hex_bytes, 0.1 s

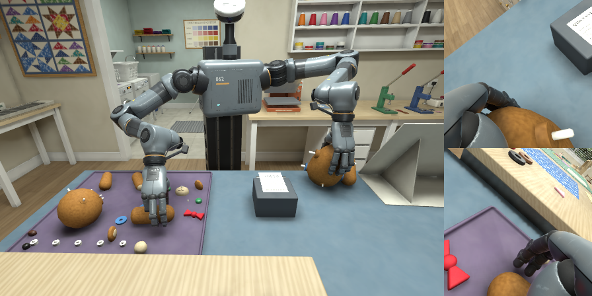R -180 432 500, 1 100 -1, 7 -1 -100, 72, tips 17 2 123, 28 91 125, 6 91 125, -13 40 66. L 366 352 668, -3 92 40, -4 -40 92, 95, tips 12 8 123, 29 -102 124, 6 -106 124, -17 -100 121. Base. Camera 469, -1 42 91, 100 2 0

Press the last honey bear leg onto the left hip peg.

8018027F680080080059F7FF8278008037E58008007DF8008008008008008008008008008002AC800800800800800800800800800800800800800800800
